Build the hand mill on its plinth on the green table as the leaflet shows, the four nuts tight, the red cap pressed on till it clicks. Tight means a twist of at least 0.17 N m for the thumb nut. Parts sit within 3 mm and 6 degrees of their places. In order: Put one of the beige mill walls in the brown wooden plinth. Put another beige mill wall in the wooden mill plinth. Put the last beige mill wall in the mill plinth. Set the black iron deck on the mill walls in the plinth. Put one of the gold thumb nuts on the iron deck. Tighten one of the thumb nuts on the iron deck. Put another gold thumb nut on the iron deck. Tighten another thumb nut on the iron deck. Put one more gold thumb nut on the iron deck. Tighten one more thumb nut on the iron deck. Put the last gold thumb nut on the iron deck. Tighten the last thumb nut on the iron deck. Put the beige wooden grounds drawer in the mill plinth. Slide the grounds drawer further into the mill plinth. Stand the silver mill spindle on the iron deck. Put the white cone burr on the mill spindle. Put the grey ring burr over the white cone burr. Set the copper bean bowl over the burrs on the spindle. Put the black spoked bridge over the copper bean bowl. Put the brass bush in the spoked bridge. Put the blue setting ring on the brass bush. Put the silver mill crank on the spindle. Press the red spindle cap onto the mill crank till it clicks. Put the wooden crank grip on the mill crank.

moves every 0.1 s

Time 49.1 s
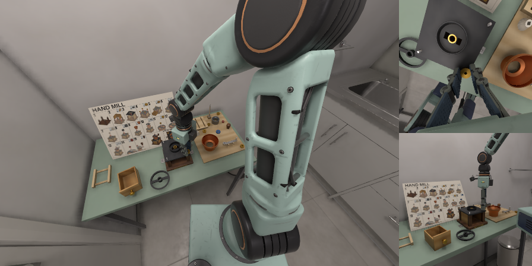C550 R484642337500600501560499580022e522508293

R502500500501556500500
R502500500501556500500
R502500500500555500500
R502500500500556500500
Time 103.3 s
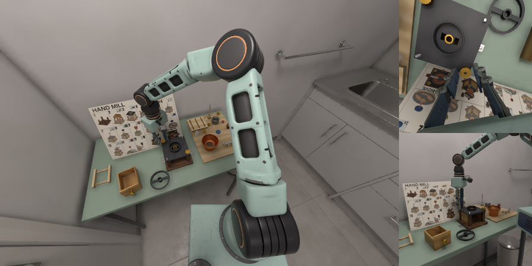C550 R450643354501600500440501420031e519531323

hold
hold
hold
hold
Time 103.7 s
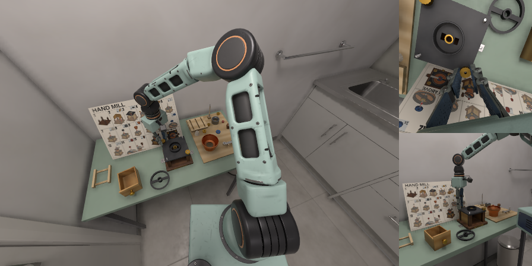C550 R450643354501600501440501420022e519531323

R500500499500502500500
R500500499500511500500
R500500499500524500500
R499500499500539500500
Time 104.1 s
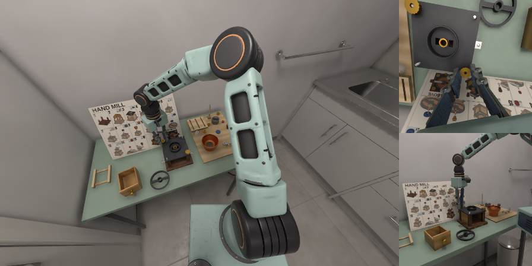C550 R450643354501600500422501437022e518530322

R499500499500550500500
R499500499500555500500
R499500499500556500500
R498500499500556500500
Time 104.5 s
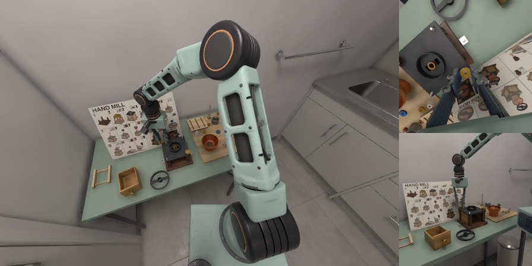C550 R450643354501600500401501513022e512526317

R498500499500556500500
R498500500500556500500
R498500500500556500500
R498500500500557500500
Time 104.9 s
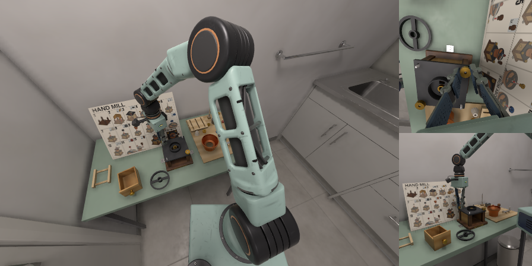C550 R450643354500600500444500583022e507524312

R498500500501556500500
R498500501501556500500
R498500501500556500500
R498500501500556500500
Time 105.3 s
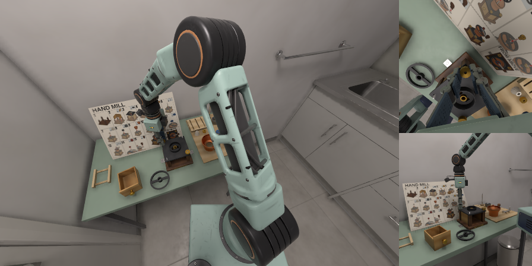C550 R450643355500600500524500597022e501522307

R498500501500556500500
R498500502500556500500
R498500502501555500500
R499500502501555500500
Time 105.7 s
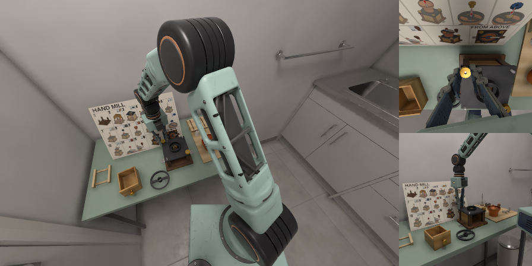C550 R450643355500600500588500548022e496521303

R499500502501556500500
R499500502501557500500
R499500502501556500500
R500500502501556500500
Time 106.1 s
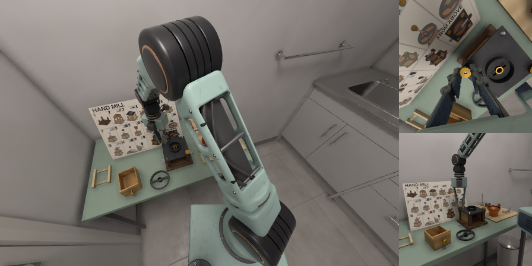C550 R450643355500600500597500476022e491521299

R500500501501556500500
R500500501501555499500
R500500501500555499500
R500500501500556500500
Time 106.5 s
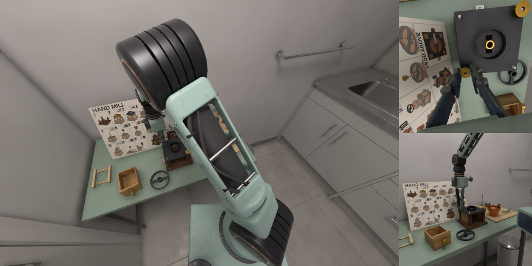C550 R450643355499600500547500412022e486522294

R500500500500556500500
R500500500500556499500
R500500500500555499500
R500500499500556499500
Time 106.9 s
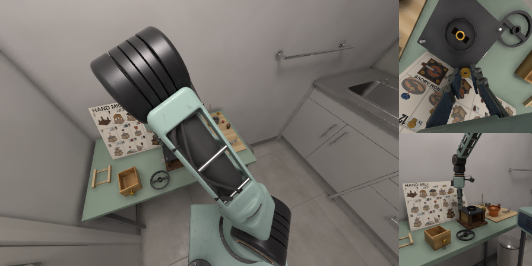C550 R450643355499600500466500406022e480523289

R500500499500554499500
R500500499500544500500
R500500499500531500500e487507490
R500500499500517499500
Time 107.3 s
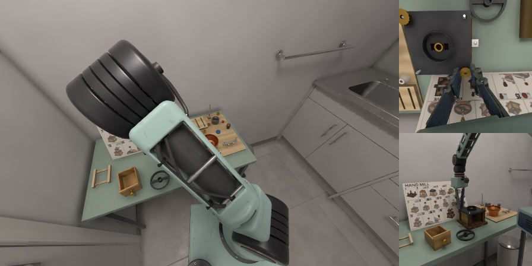C550 R450643355499600500414499449022e474526285

hold
R500499499500501500500
hold
R500500499500499500514
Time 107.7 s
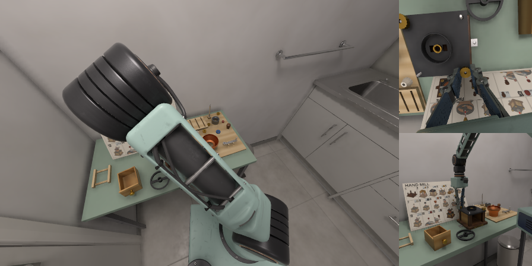C550 R450643355499600500413499452022e473526284

hold
hold
hold
R500500500500498500500
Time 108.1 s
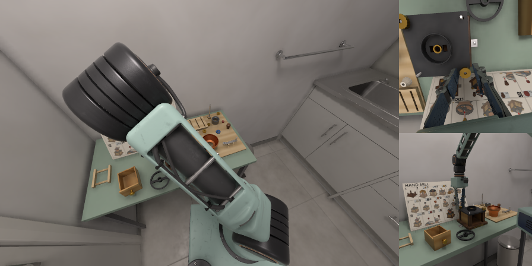C550 R450643354499600500413499451036e473526284

R500500500500487500500
R500500501500474500500
R500499501500460500500
R501500500500450500500
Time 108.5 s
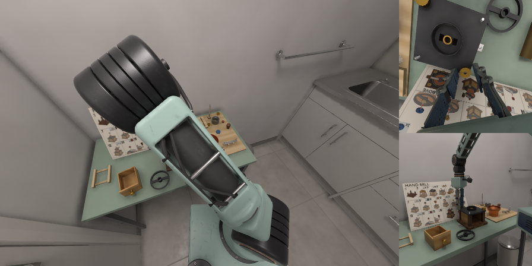C550 R450643354499600500444500417036e476525286

R501500501500445500500
R500500501500444500500
R500500501500444500500
R500500500500444500500
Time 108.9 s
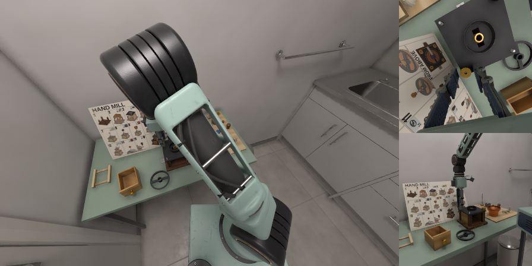C550 R450643355500600500524500403036e482523291

R500500501500444500500
R500500501499444500500
R500499501499443500500
R500500500500445500500
